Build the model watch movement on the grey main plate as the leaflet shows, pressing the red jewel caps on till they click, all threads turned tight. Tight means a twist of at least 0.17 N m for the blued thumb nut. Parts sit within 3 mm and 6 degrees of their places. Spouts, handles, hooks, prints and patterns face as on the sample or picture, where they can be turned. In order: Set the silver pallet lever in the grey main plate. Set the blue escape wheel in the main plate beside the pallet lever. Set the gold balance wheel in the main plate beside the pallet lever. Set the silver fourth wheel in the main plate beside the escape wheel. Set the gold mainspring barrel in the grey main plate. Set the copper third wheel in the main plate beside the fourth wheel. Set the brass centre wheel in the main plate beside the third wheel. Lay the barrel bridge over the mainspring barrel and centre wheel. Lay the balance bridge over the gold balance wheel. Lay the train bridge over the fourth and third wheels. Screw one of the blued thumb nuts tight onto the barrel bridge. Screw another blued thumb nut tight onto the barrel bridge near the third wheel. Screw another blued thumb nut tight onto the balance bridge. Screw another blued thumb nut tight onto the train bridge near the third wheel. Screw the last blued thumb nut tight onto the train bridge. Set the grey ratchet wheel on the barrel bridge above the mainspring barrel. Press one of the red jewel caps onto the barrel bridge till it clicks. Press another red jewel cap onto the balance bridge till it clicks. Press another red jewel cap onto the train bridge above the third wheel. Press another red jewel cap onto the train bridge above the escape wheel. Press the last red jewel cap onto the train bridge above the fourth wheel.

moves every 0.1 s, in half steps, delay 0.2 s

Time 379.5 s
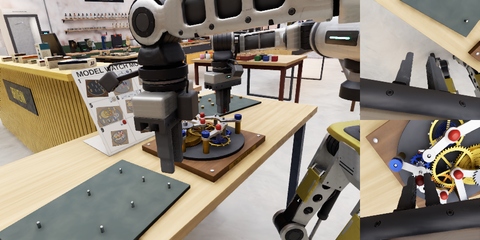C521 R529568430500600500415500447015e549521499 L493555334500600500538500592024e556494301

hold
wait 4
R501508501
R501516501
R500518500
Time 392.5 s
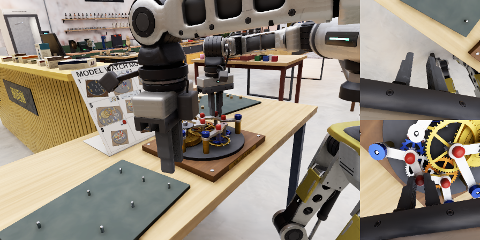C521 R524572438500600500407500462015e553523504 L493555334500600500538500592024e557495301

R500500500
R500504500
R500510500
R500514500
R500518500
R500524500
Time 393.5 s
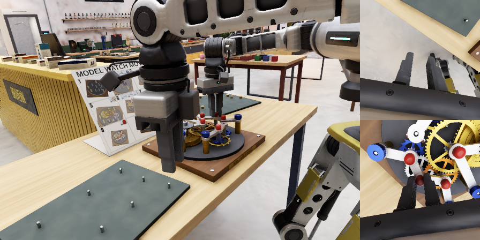C521 R524572438499600500407499462015e553523504 L493554334500600500538500592024e556495301

R500518500
R500510500
R500504500
R500498500
R500496500
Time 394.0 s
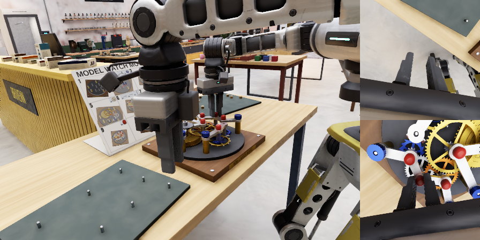C521 R524572438500600500407500462015e553523504 L493555334500600500538500592024e557495300

hold
hold
R500496500500500500510
R500496500500500500509
hold
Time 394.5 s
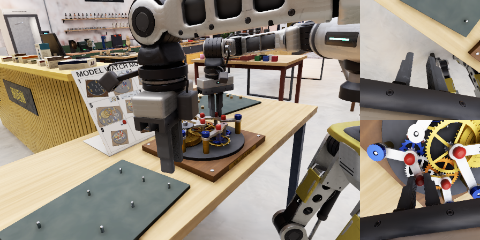C521 R524572438500600500407500462025e553523504 L493554334500600500538500592024e557495301

hold
hold
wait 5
R500480500
R499454499500500500540
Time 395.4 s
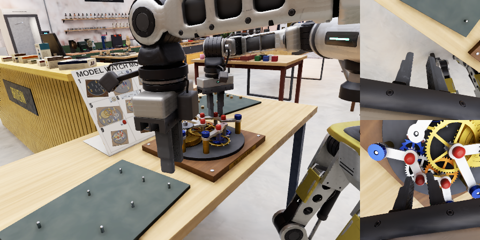C521 R524572438500600500407500462024e553523504 L493555334500600500538500592024e556495301

R489428500500500500540
R477412501501500499540
R462408499500500500528e485438481 Le500498500
R450412500500500500500e487428479
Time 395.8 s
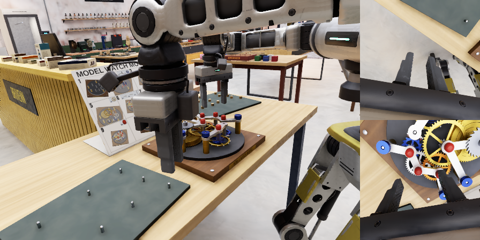C521 R522558438500600500407500462072e551517503 L493555334500600500538500592024e556495301

R445416500e490428476
R446422501e492432473
R458438501e495440473
R470456499
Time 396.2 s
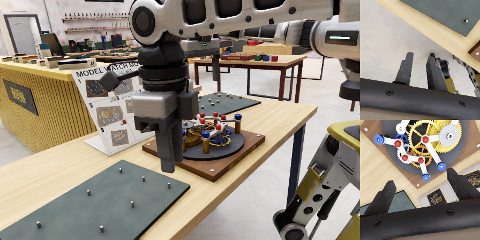C521 R511539438500600500407500462091e548501497 L493555334500600500538500592024e556494301

R483478500
hold
hold
hold
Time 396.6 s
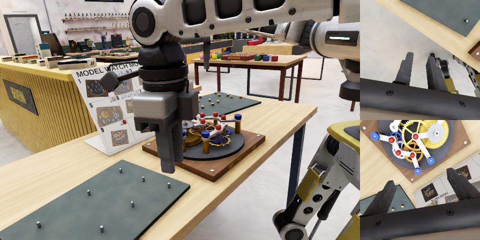C521 R506533438500600500407500462091e548497495 L493555334500600500538500592024e556494301

hold
R500500500
hold
hold
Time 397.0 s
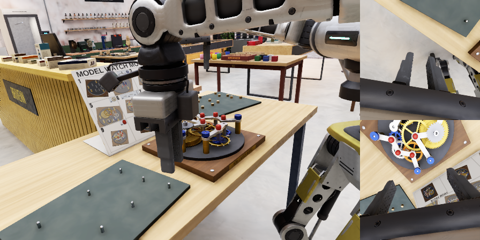C521 R507533438500600500407500462091e548497495 L493555334500600500538500592024e556494301

hold
hold
hold
hold
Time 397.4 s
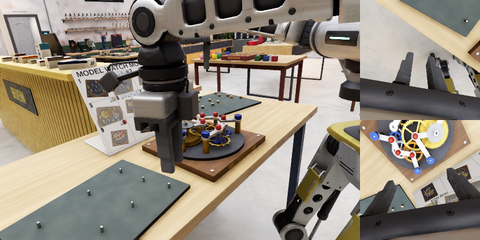C521 R507533438500600500407500462091e548497495 L493555334500600500538500592024e556494301

done
